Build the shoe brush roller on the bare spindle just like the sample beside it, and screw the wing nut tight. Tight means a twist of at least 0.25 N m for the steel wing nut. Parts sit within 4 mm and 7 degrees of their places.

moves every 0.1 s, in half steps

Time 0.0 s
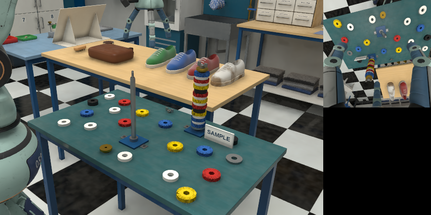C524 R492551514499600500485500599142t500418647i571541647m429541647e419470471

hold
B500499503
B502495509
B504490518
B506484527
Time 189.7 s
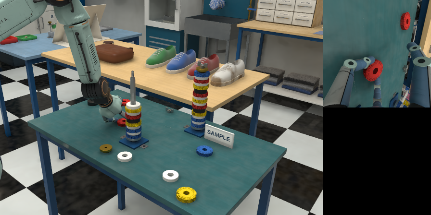C524 R461642554524575562583451526089t500485646i571541647m448530647e423512499

R503442493502498501500
R503418486500496500500
R506406481500494500500
R507400477500492500500
R510398471500490500500
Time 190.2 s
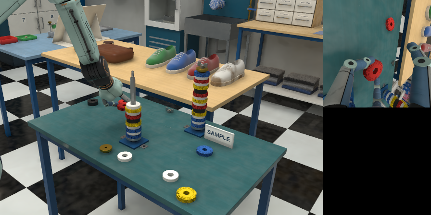C524 R462623551522574563582451528089t500485646i571541647m448530647e416495490

R510400470500490500500
R511402468500488500500
R514400467500486500500
R514402465499482502500
R513400462499478502500
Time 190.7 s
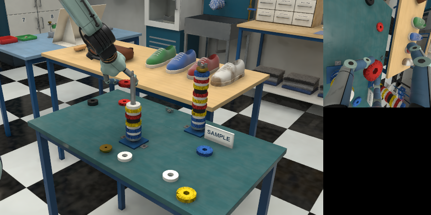C524 R465593541514574566578451539089t500485646i571541647m448529647e405480475

R513406458500476500500
R516410450500474500500
R520424435499480502500
R523442423499488502500
R521470429500494500500
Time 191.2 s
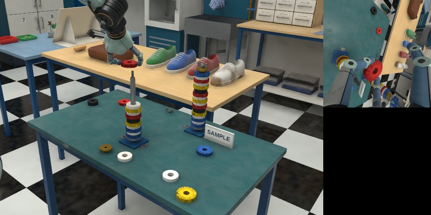C524 R469571525502574567569451552089t500485646i571541647m448529647e399474465

R518494440500496500500
R512504460
R507506477
R505504489
R503502493
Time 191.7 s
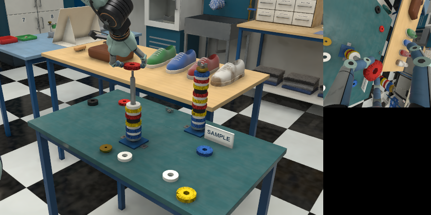C524 R472571516501574567569451553089t500485646i571541647m448529647e401474462

hold
hold
hold
R499506502497498497500
R499514502499498493500
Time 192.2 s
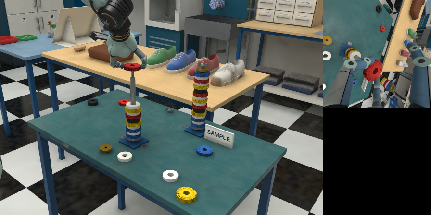C524 R472572515501575567567450555089t500485646i571541647m448529647e401474462

R499528502499500491500
R498540499
R500538500499500497500
R500532500
R500522500
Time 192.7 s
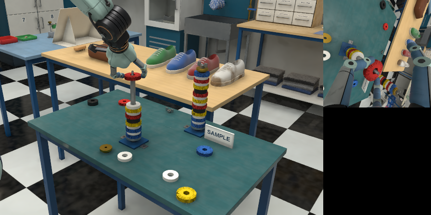C524 R472581515504575566565448555089t500485646i571541647m448529647e405476463

R500518500
R500520500
R500524500
R500538500
R500556500
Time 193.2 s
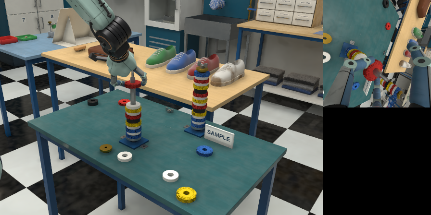C524 R472589515504575566565448555089t500485646i571541647m448529647e409479464

R500572500
R500576500
R498558499
R496536498
R496518500
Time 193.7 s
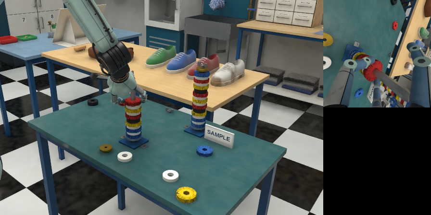C524 R472604515504575566565448555089t500485646i571541647m448529648e418486466

hold
hold
hold
Rt500498502m492504500
Rt500497502m491505499
R500500500t500496502m490506498
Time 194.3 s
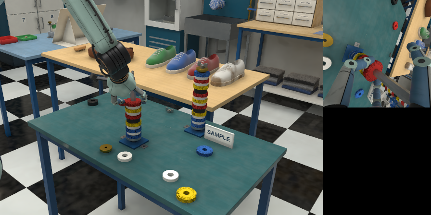C524 R472604515504575566565448555092t500485647i571541647m444531648e418486467

Rt500499500m497503499
Rt500501499m502500500
Rt500502499
hold
Rm502499500
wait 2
R498500499
R496498498
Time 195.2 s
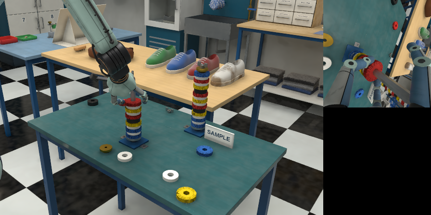C524 R472604515504575566565448555094t500484647i571541647m442533647e418486467

R493490491
R491478481
R478462463
R465452453
R446462467499498502500
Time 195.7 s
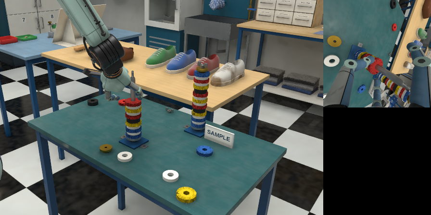C524 R467597508505575566565447554094t500484647i571541647m442533647e411480463

R431482493501498503500
R425506525501498503500
R425526551
R432538570498498504500
R441542580500498504500
